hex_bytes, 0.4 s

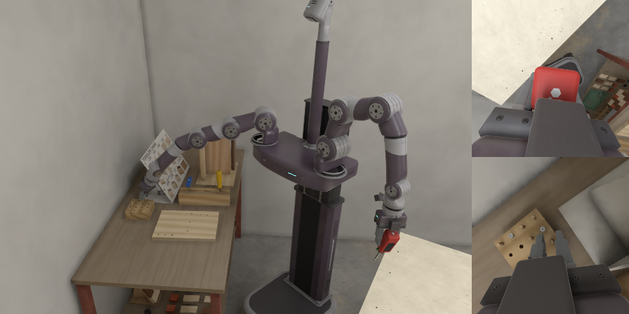R -486 1068 1655, -43 87 26, 51 -1 86, 21. L 542 883 1064, 0 100 -1, -100 0 -2, 46. Base. Camera 1908, 0 45 89, 100 0 0

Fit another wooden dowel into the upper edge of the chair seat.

7B6803871800800800C618008008008008008009E7800800800
